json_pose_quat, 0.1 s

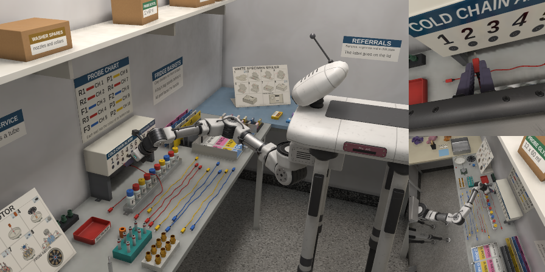R 950 128 1032, 71 0 -71, 0 -100 -1, 11. Base. Camera 18 1495 1934, 34 -84 -43, -93 -38 0
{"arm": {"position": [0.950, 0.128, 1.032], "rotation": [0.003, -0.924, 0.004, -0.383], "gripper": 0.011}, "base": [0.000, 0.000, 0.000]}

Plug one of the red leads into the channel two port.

{"arm": {"position": [0.952, 0.128, 1.032], "gripper": 0.000}}
